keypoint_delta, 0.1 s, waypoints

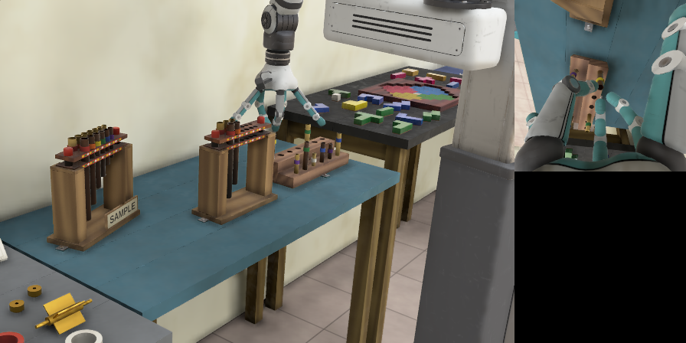R 63 462 1622, 0 100 0, -20 0 98, 21, tips 0 -19 147, 113 -37 129, 11 15 147, -11 15 146, -111 -36 131. Base. Camera 1223, 2 34 94, 100 -5 0

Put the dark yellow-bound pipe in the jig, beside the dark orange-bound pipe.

R501513499500500495498500504t500500500i500500500m500500500r499500500l498499498 B500500500
